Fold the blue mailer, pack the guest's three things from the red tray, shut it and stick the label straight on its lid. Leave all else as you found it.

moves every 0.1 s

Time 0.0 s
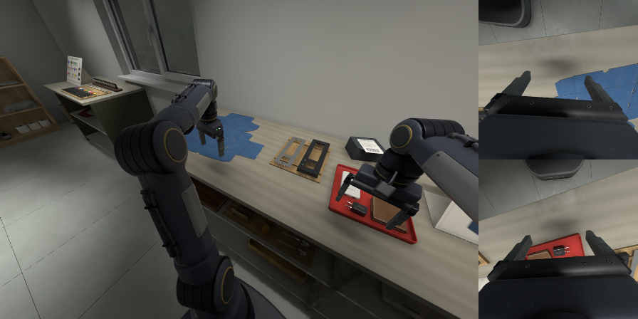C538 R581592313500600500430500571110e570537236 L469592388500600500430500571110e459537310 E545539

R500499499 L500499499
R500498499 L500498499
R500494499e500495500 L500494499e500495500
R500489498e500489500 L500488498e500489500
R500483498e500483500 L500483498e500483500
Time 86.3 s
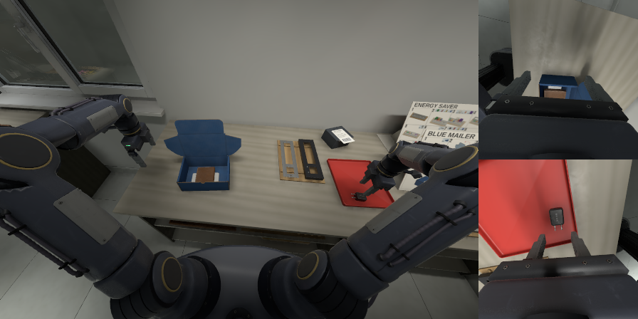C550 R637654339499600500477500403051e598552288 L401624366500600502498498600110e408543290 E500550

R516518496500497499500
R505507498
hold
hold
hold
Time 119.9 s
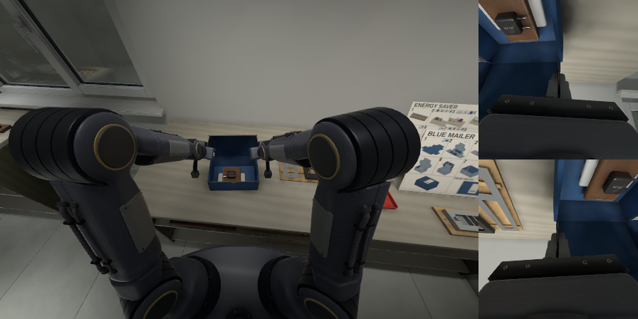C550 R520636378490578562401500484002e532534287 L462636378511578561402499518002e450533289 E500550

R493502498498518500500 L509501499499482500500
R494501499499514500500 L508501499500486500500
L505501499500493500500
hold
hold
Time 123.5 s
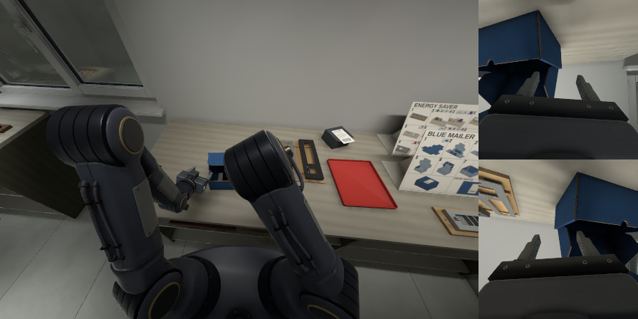C550 R526645359479550584406513469073e505547292 L456645360521549584406487531075e444538299 E500550

R510497495490483496497 L493483495489516503500
R507496497490483497500 L494482496489515502500
R506496498491484497494 L495483497490514502497
R506497499492487498500 L494484498492512503500
R505498498494489498500e519494500 L495486499494510503500
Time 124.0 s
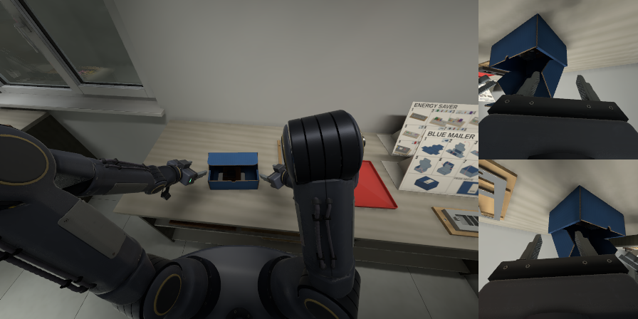C550 R530643358460565565420510441067e526538292 L452636358538565566418491557073e424532278 E500550

R504498498494490499497 L496487499494509502496
R504497499494489498500 L496487500494510502500
R504497499493488498500 L496486499492511502500
R504498499493486497500 L496485498491512503500
R503499500492484496500 L498484498490514505500
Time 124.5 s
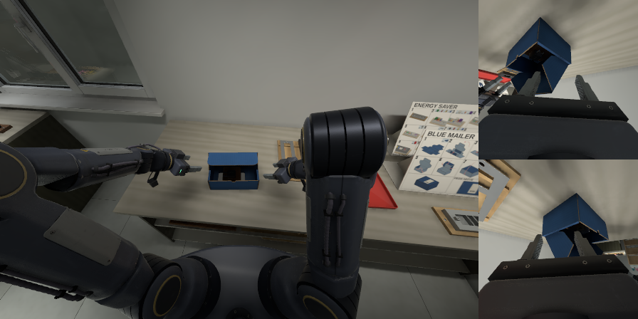C550 R532642358450573547435505424064e532536293 L450628359546574549431496572071e423531273 E500550

R501500502492483495496 L500484499491516506500
R499502503493483494500 L503485501492515508500
R496503505494482493500e486512515 L505485503493515510500
R492505507496482492500e483514515 L507487505494515511500
R490506509497482492497e483514515 L507487506494515511500e520500516
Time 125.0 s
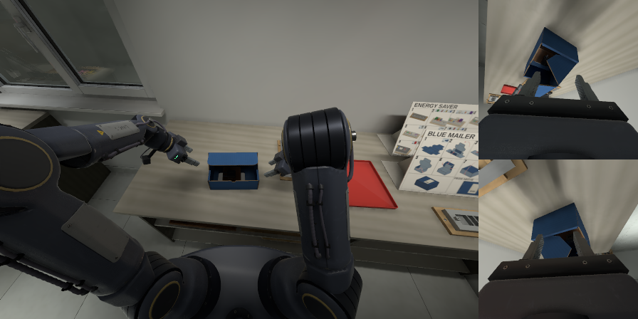C550 R530644361449583523463502407057e528541300 L452621360543586526453497588071e428531276 E500550

R489506509498482492500 L508487506494514511500e525500518
R489506509498482492500 L509486506495515511500e528501518
R489507509498482491500 L511488505495515511500e529502517
R490508510497483491500 L514488505495515512500e533503517
R491510508498486493500 L521491505496513513500e540504516
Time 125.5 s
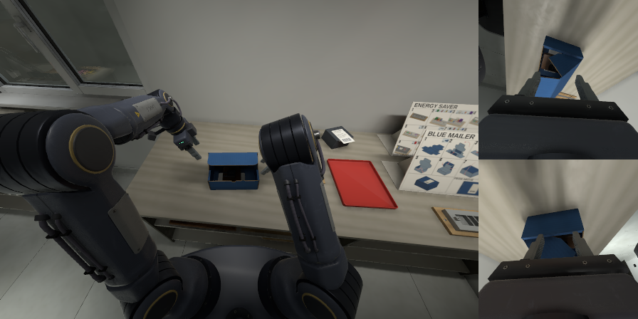C550 R524648367459591504493501400057e520549306 L457615364529595508478499598071e442531285 E500550

R492513505499490496497 L530494505496512513500e548506514
R493516502500494498500 L541498502497511514500e559510510
R495515501 L547500501498510514500e566514506
R497510499500500500500 L552502501499510515500e572520503
L546502502499508513500e564524502
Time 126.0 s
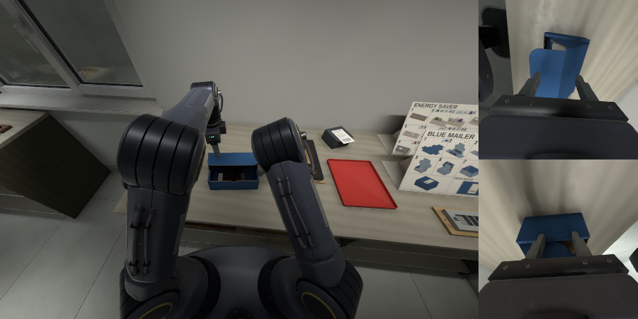C550 R521654368461592500501500400054e517554310 L479614365505600501497499600071e472537288 E500550

L529502501500505508500e539518501
L510500500500502503500
L499499499
hold
hold
hold
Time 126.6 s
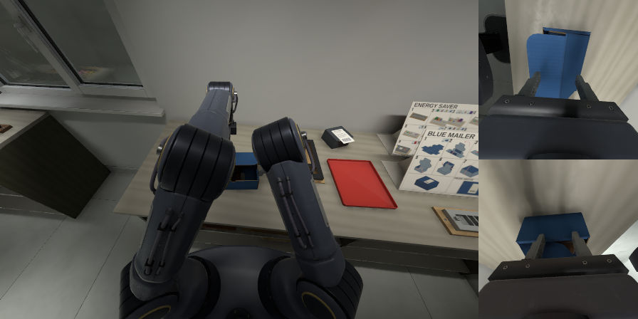C550 R521654368460592500501500400054e517554310 L484614366500600500500500600071e482541288 E500550

L498500500
hold
hold
hold
L500512495e511505499
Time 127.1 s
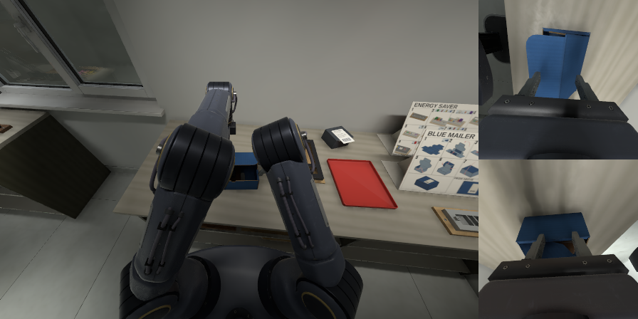C550 R522654368460592500501500400054e517554310 L483615366500600500500500600071e482541289 E500550

L500525492e522511498
L500530490e525513496
L500528490502500500494e522511494
L500526493506500500500e516505489
L500525495511500500486
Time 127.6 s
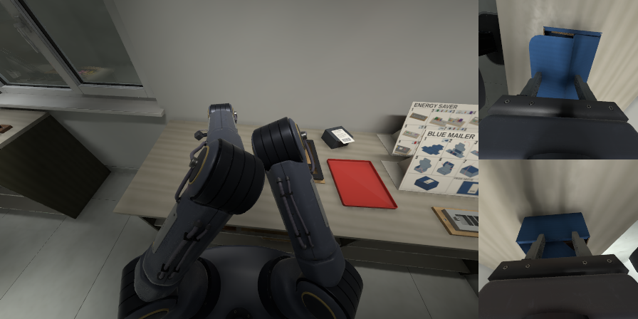C550 R521654368460592500501500400054e517554310 L483630362500600506500494600059e492546286 E500550

L500521499515500500500
L499517501518500500490
L499513503520500500500
L499510503520500500500
L500510502520500501500
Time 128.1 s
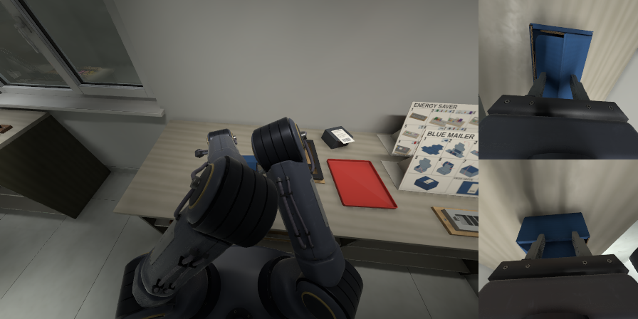C550 R521654368460592500501500400054e517554311 L483637363500593537500463593048e495544275 E500550

L500510501519500501500
L500506500513500500500
hold
hold
hold
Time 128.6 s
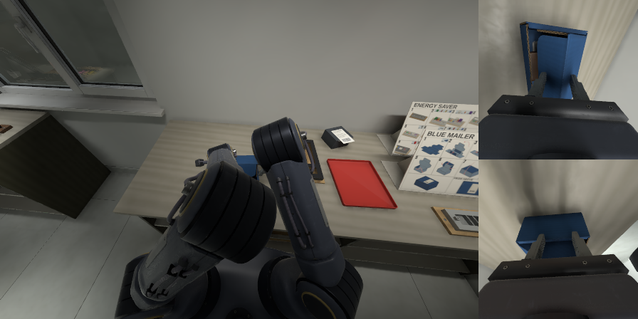C550 R521654368460592500501500400054e517554311 L483640363500587550500450587048e493542271 E500550

L500507497501500500500
L500514493
L500516491495500500500
L500514491488500500506
L500512492483500500500
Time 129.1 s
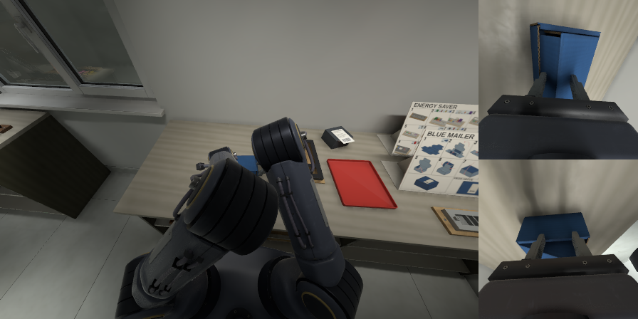C550 R521654368460592500501500400054e517554311 L483646359500591542500458591047e494543274 E500550

L500510492482500500500e505510519
L500506494487500500500e496502516
Le488496511
R500501499 L500501498497500500504e487494508
R506492500 L500504497492500500500e496502512
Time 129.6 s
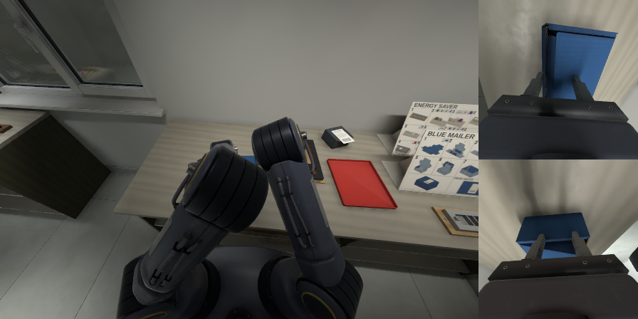C550 R522654368461592500501500400054e517554310 L483648357500596527500473596058e492544280 E500550

R513480502 L500507495485500499500e502510520
R524469503 L500510494481500499500e503515528
R533467503502500499500e523484494 L500509495481500500500e501515530
R543478508507500498500 L499509497487500500500e501512522
R551489514513500497496 L499508498e501508513
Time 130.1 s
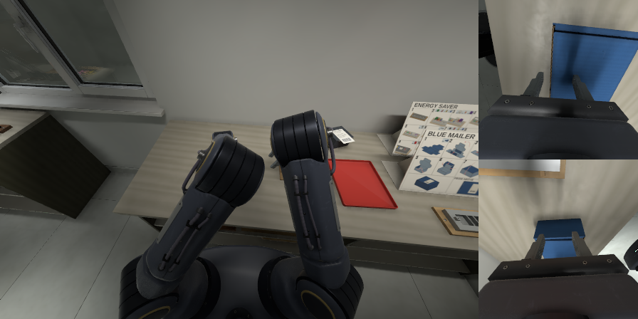C550 R538641371463593506501507400054e525548308 L483652355500600500500500600058e493549290 E500550

R553499518516500496500 L499508498e501505506
R553501520517501496494 Le501502503
R554503521518501496500 L499491499
R553502521518501496494 L498476499500499500497
R553502520518500495500 L493470503500493500500
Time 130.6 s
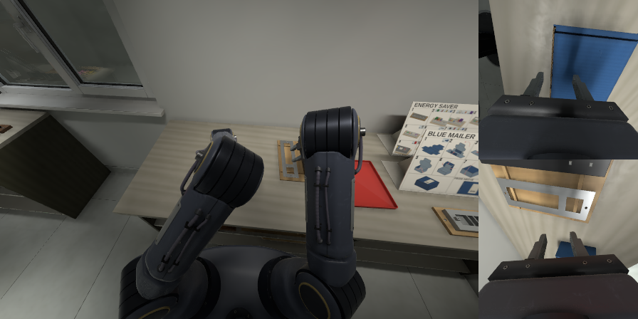C550 R565642381469589534501536407046e540547310 L483648355500600500498500600058e492548289 E500550

R554501520518500495500 L486474506500486500494
R553501520518501495500 L482484509500482500500
R552500520518501496496 L480492510500480500497
R552500520518500496500 L479495510500480500500
R554500521518500496500 L479495510500480500497
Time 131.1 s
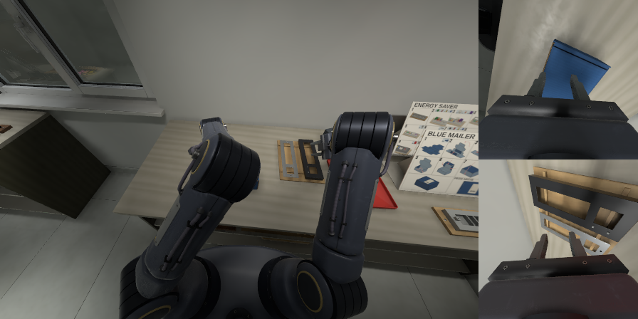C550 R593643392476576560505563422042e559551313 L473641360500600500466500594046e491548291 E500550

R554500520518501495500 L479495510500480500500
R552499519518501495496 L479496510500480500500
R553499519518501495500e535528510 L479496510500480500500
R551500520518500496500 L480496510500480500494
R546506521517500496500 L480496510500480500500
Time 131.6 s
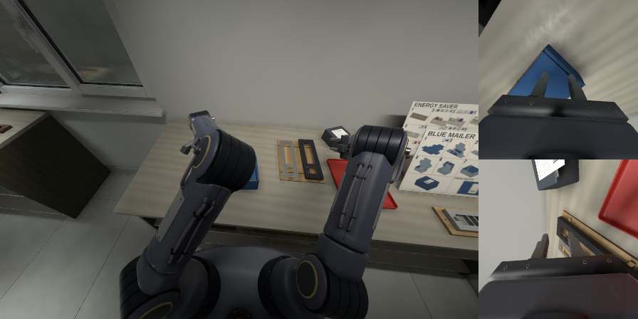C550 R621644402482556581510583445038e578563317 L463639366500600500435500576040e490552297 E500550

R539512522514500497500 L479495509500480500500
R523523523510500498500 L478495510500480500500e493505514
R505530521505500499497 L479496510500480500495e492505514
R496523513502500500497 L479496510500480500500
R496509505500500500497 L479496509500480500497
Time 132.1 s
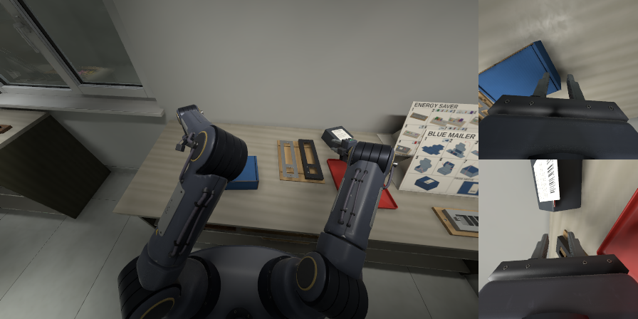C550 R629655412483546587512589455038e588582322 L453637372500600500412500548032e486555304 E500550

R498499499500500500497 L480495509501480500500
L479495509501480500497
R498499499 L479495510500480500500
L479496510500480500497
L479496510500480500500
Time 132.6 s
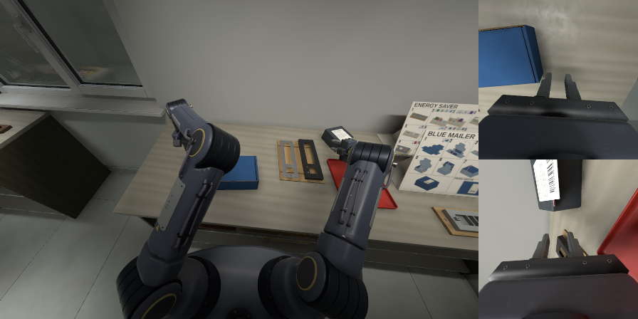C550 R629655412483547587512588455035e588582322 L444635377500600500402500518026e483559311 E500550

L480496509500481500500
L487497506500488500500
hold
hold
hold
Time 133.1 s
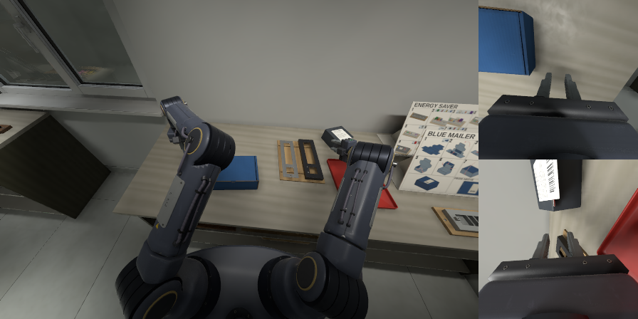C550 R629655412483547587512588455035e588582322 L439635379500600500400500500026e480561314 E500550

L499499499
hold
R498497499
R497497499
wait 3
B499496500
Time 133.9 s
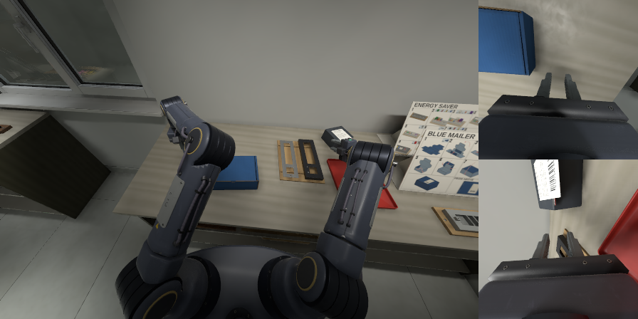C550 R628655412483547587512588455035e587581322 L439634379500600500400500500026e480561314 E500550

B498485500
B497469500
B496455500
B495449499
B495455499
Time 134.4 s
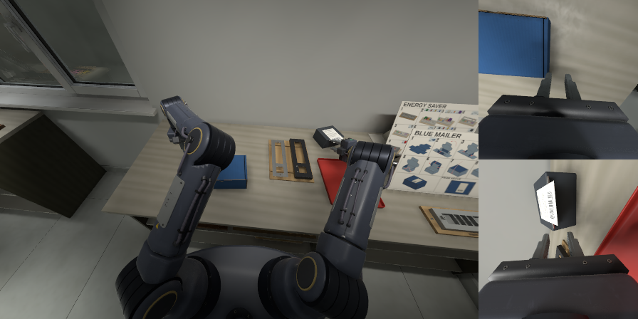C550 R629655412483547587512588455035e591581322 L439634379500600500400500500026e483561314 E500550

B497469500
B499486500
hold
hold
hold
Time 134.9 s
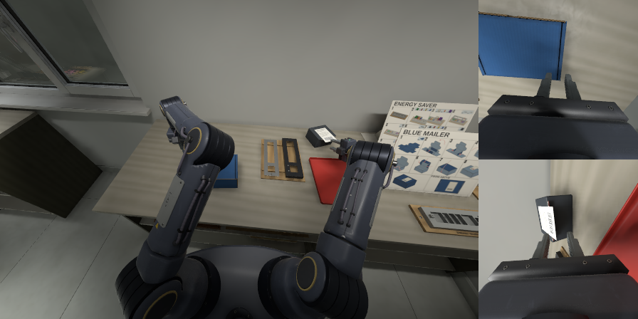C550 R628654412483547587513588455035e587581322 L438635379500600500400500500026e480561315 E500550

hold
hold
hold
hold
R505499510
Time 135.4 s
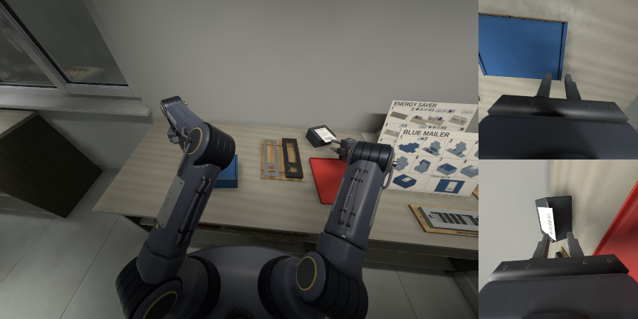C550 R628655412483547587512588455035e587581322 L439634379500600500400500500026e480561314 E500550

R510499520
R505500524
R498498522
R495497514
hold
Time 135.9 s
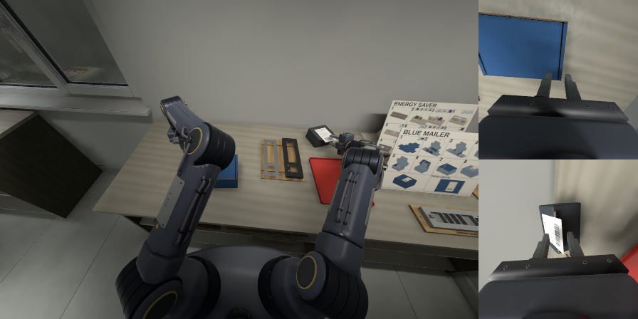C550 R630655422483547587512588455035e588590325 L439634379500600500400500500026e480561314 E500550

hold
R499499498500500499465
hold
hold
hold
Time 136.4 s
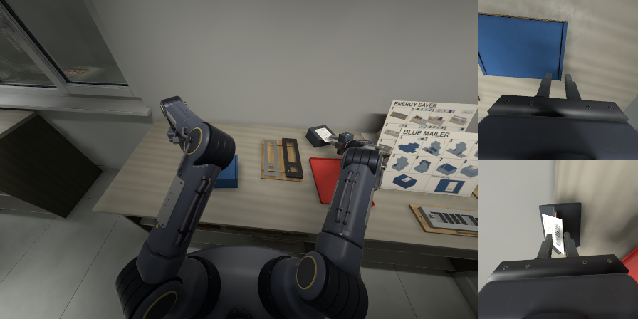C550 R630655422483547587513588455016e588590325 L439634379500600500400500500026e480561314 E500550

hold
hold
R500504497
R501499495
R501492493498500500500
